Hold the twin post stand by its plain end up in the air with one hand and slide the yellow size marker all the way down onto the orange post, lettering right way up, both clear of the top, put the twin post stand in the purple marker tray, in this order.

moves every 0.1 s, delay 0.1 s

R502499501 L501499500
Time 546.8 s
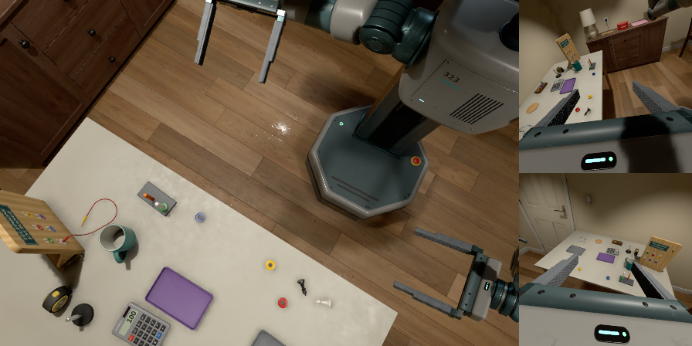C577 R484662340472542414406506533128e486708434 L584708248418540541549514586128e689747242

B500498501
B501492503
L501499501 B503483507
R499500501 B505474511
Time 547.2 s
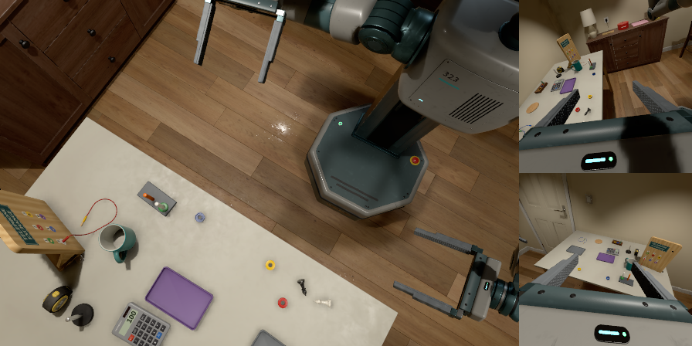C577 R483661339473542413406505532128e483708434 L583708249417539540549514586128e687747243

B507465514
B508458517
B510451520
B511445522
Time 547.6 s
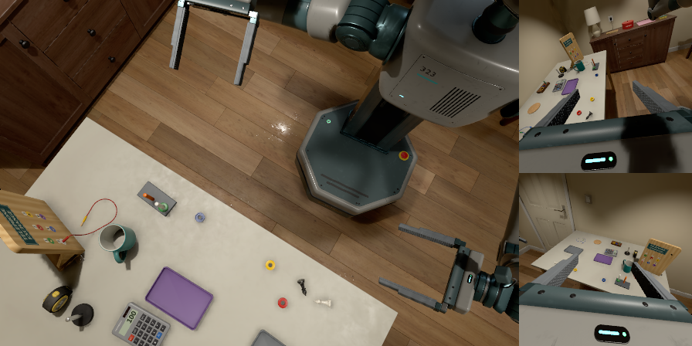C577 R467662337477542412404506528128e464708431 L572708251416540536544514589128e677747251

B512440524
B513436526
B514432528
B514429529
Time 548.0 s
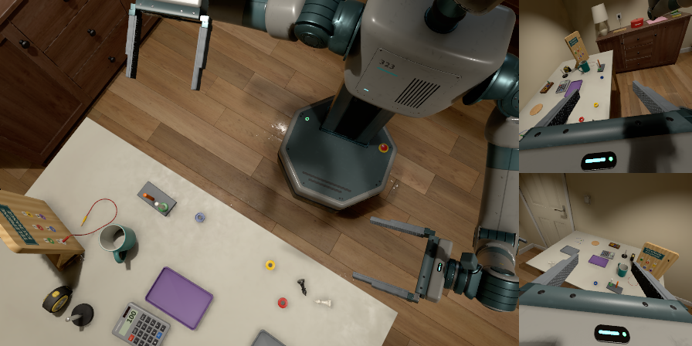C577 R444662332483542411402506521128e433708426 L555708255413540530538514592128e660747262

B514428530
B514428529
B514429529
B514431528
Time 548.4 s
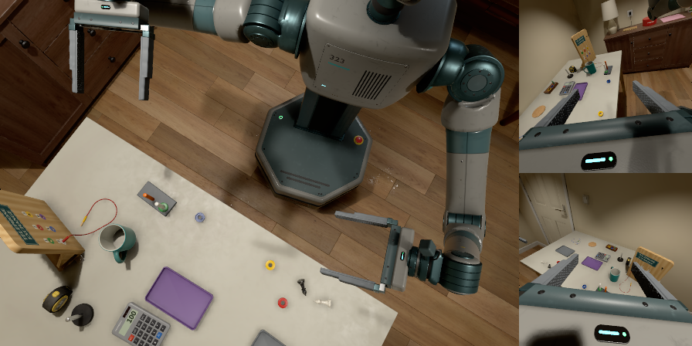C577 R418662325491542410401506512128e400708417 L535708257411540522530514595128e639747273

B514434527
B513438525
B511443524
B510448521
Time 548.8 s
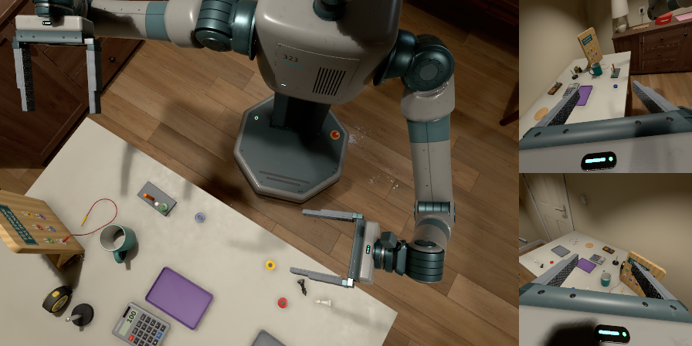C577 R396662316498542409400506505128e371708407 L518709257410540516523513596128e621747281

B508455518
B507463515
B506471512
B504479509
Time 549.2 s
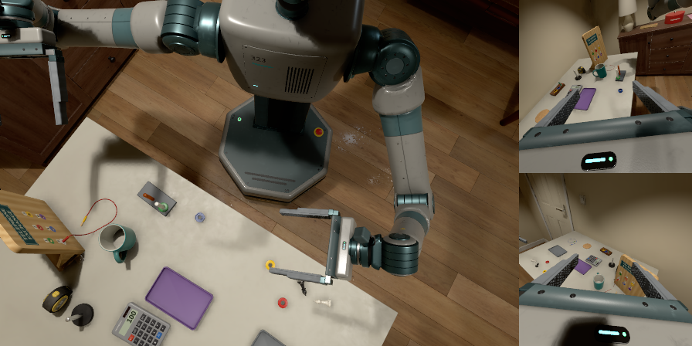C577 R383662310502542409400506500128e354708400 L508708257409540511518514597128e609747286

B502488505
hold
hold
hold
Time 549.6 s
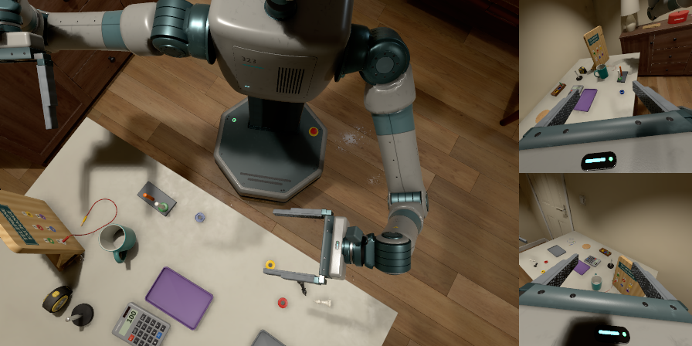C577 R381662309503542409400506499128e351708398 L506708257409540511517514598128e607747287

hold
hold
hold
hold
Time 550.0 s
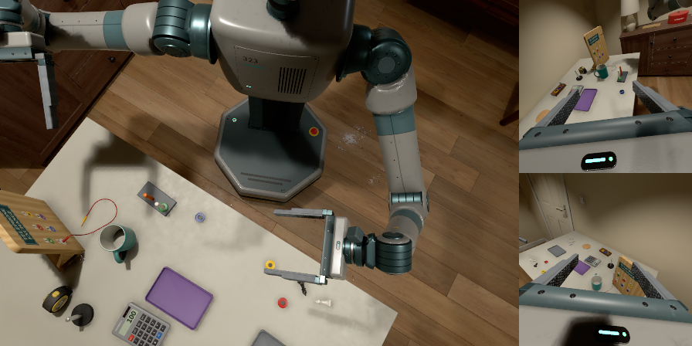C577 R381662309503542409400506499128e351708398 L506708257409540511517514598128e607747287

hold
R503505501501498501460 L502503500501498499460
R503514501502495501460 L502508498502496497460
R504530500504491502463 L503516496503493494460
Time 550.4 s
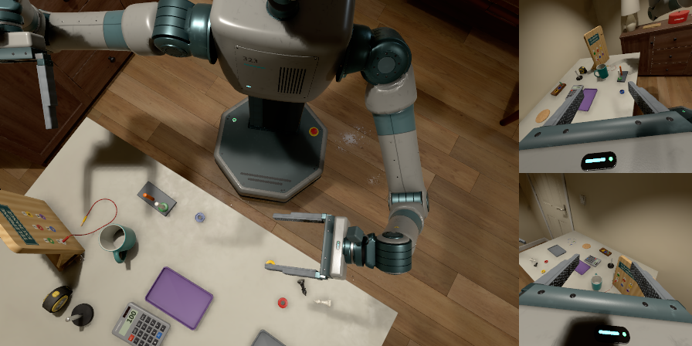C577 R381663309504542410400505498092e351709398 L506709257409541510516513598088e607747287

R505544500505486502500 L504524493505489491468
R507558500507482503500 L506532491506486488500
R508567501508479504500 L507538490507483486500
R509572501509477504500e525546511 L508541489508482485500
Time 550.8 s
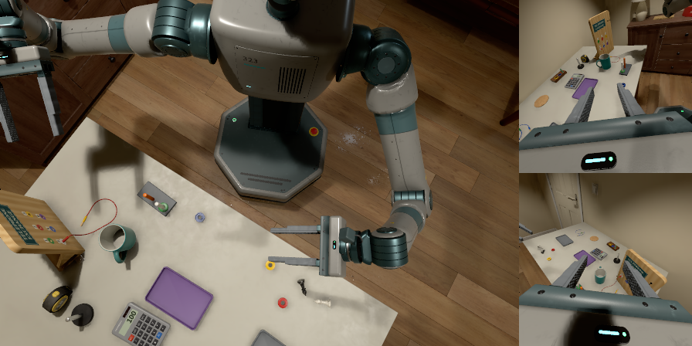C577 R383679309518548414402503481086e357723400 L507718254414550501504506600056e610747288

R510575502509476505500 L508542489508482484500
R510576501510477505500 L509543489508481484500
R512576501510477506500 L509544490507481483500e498502501
R514575500511478507500 L509546491506481483500e495504501
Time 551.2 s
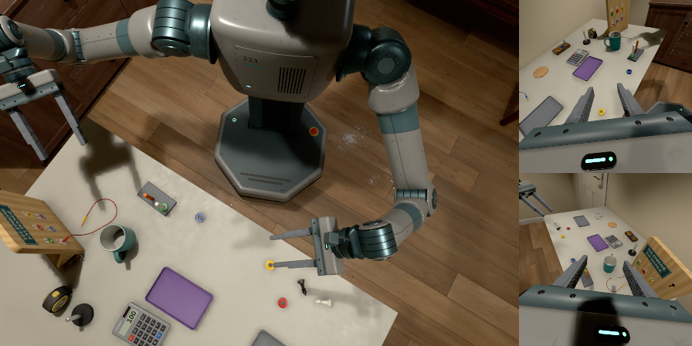C577 R385703308536558427410501457086e365735403 L509732251425565489484498599056e612747290

R517574499512479509500 L509547492506482483500e492505501
R521573497513480511500 L510548492505482483500e491505500
R523573496513481513500 L510548492504482483500e489506500
R524573496513482513500 L507548492503483484500
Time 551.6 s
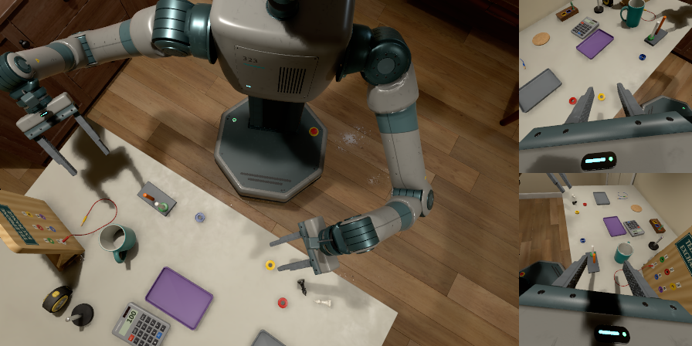C577 R391727307544571444422500438086e367739405 L512747248441578480464497593056e610749290

R524572496513482513500 L503548492503486486500
R523570496512483513500 L497547492502490489500
R523568495511484512500 L492545491501493493500
R522563493509487510500 L489540491501496496500
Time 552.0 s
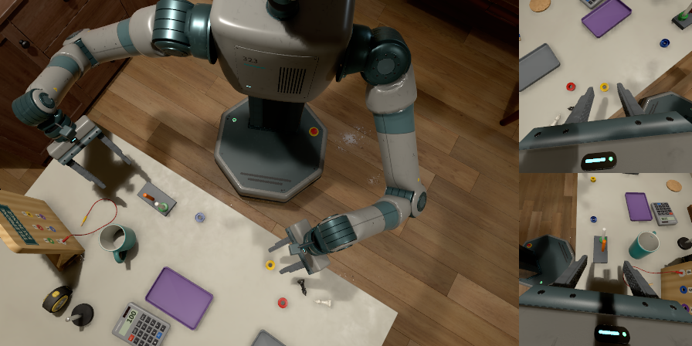C577 R398750305542583463435499424086e366737403 L511762245455586476452499588056e605753291

R522557492506491507500 L488534492
R520549490503495504500 L490524494
R518541490 L494515497
R514530491500499501500
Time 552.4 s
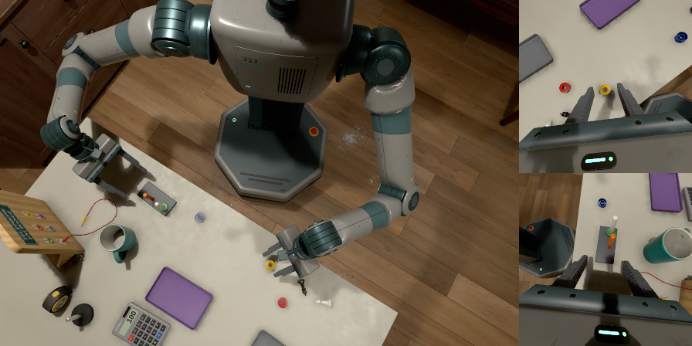C577 R404767302540587472442500419086e366739400 L508772242457587476451500587056e602755293

R511520494 L499502500
R506510496
hold
R502501500
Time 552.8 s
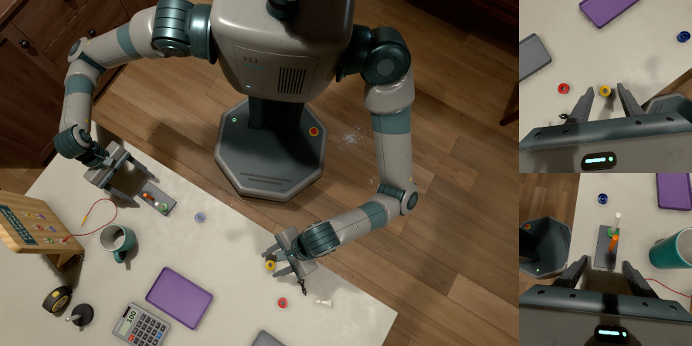C577 R407772301540587472442500418086e368742399 L507772242457587476451500587056e602756293

L501499501
hold
R501499501
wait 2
R501498501 L502499501
hold
L502498501
R501498501
hold
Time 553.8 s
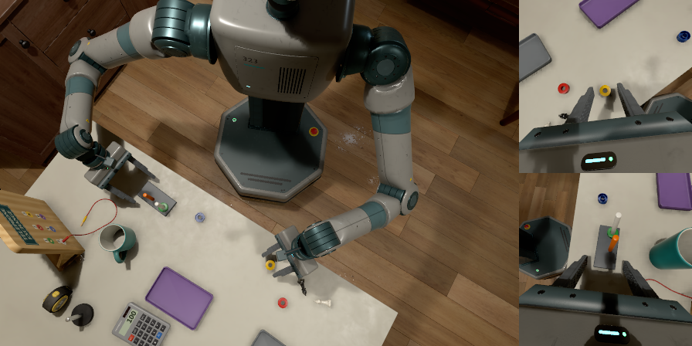C577 R407772301540587472442500418086e368742399 L508772242456587476451500587056e602756293

L501499501
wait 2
R502500501 L500500501
R503502500 L499502499
R504504499 L498504498
R504505499 L498505498
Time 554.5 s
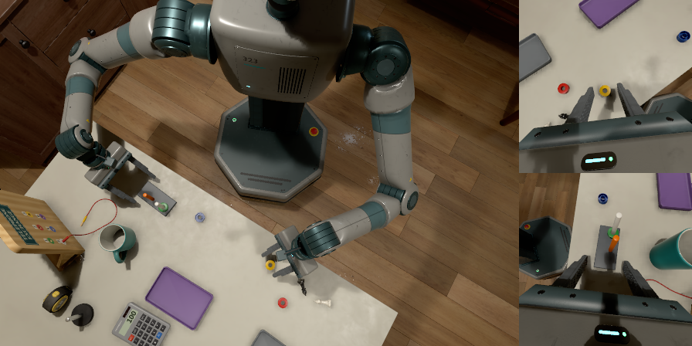C577 R407773301540587472442500418086e368742399 L507773242457587476451500587056e602756293

R504506499500501500500 L498506498
R504506499 L498506498499501500500
R504506499500501500485 L498506498499501500487
R503506499 L499506499
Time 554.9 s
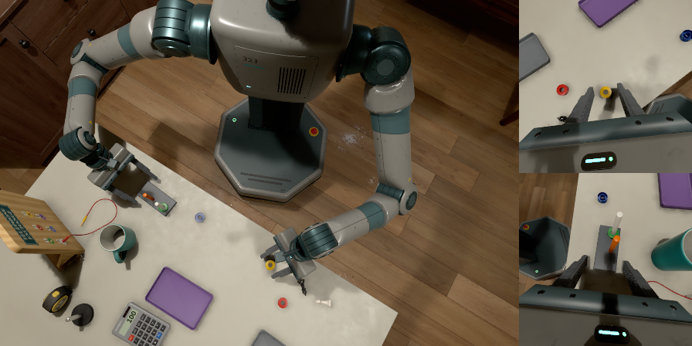C577 R408775300540587472442500419081e369743399 L507775241456587475451500587051e602756294

R501506500 L500506500
R501506500 L501506501
R501505501 L501506501
R501505501 L501505500
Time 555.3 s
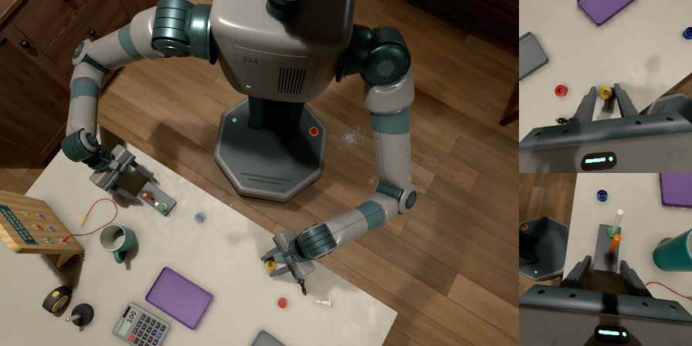C577 R409777300539587471441500419071e370744399 L506777241456587475452500587043e602757295

R501504501 L501504500
R501504501 L501504500
R501503501 L501504501
R501503501 L501504501
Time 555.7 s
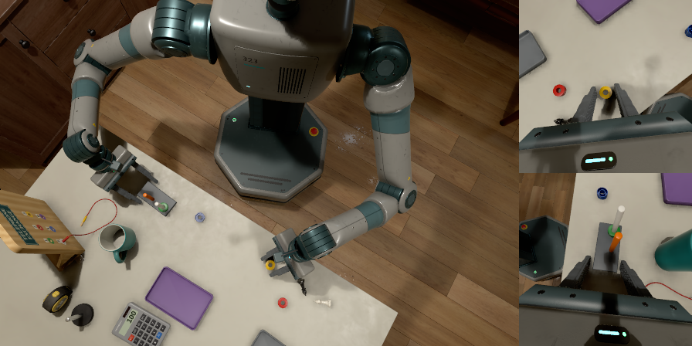C577 R409779300539587471441500419071e370745399 L506778241456586475452500588043e602757295

R501499501 L501499501
hold
hold
hold
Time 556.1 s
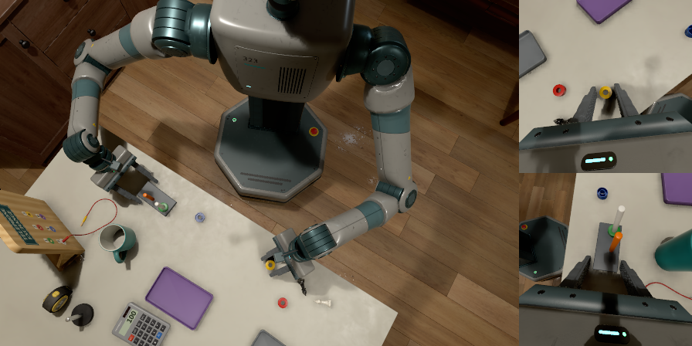C577 R409779300540587471441500419071e370745399 L506778241456586475452500587043e602757295

hold
hold
R501499501500500500460 L501499500500500500460
R501499501500500500460 L501499500500500500460
R501499501500500500460 L501499500500500500462
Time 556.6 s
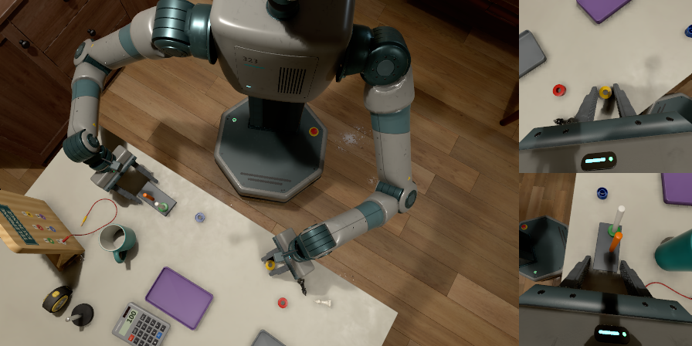C577 R409779300540587471441500419057e370745399 L506778241456587475452500587029e602757295

R501499500500500500490
R501499500500500500490
R501499500500500500490
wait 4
R502495500 L500495501
R503489499 L498489501
R505480495 L494479500
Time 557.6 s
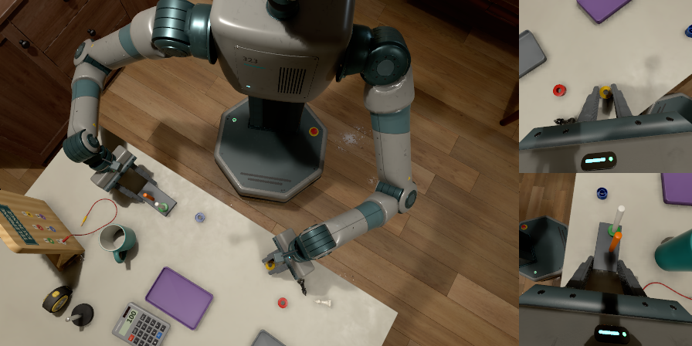C577 R409778300539587472441500419058e370745399 L506778241456587475451500587029e602757294

R509471490500499500500 L491470499500502500500
R516468481500497500500 L485461498500506500500
R524469472500495500500 L479455497500510500500
R535476462499493499500e499504434 L473452496500516500500
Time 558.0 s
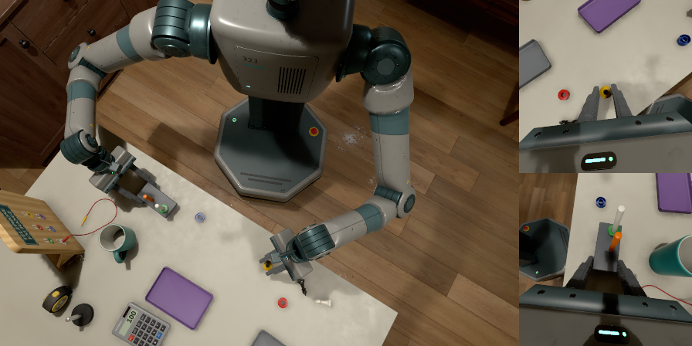C577 R412771296539588473443500418058e366742389 L503769240456587477454501589029e597752287

R542482454499492499500e509512425 L468451497501521500500
R547486449499491499500e519517418 L466451497501524500500
R548488446499490499500 L464451497500526501500
R548487444499489499500e522504417 L464451497500526501500e471452462
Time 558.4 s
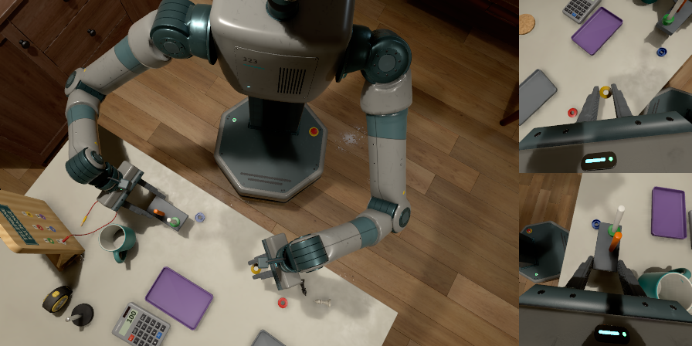C577 R424766282542588477450501413058e370746364 L493754239452587487474500597029e587742275

R546486443499489499500e521495420 L464451497500526501500e471449463
R544484442498489499500e524491422 L464450498500526500500e467448466
R542483442498489499500e524485426 L464451498500526501500e466447470
R539484445498490499500e522480432 L465456499500524501500e467447474
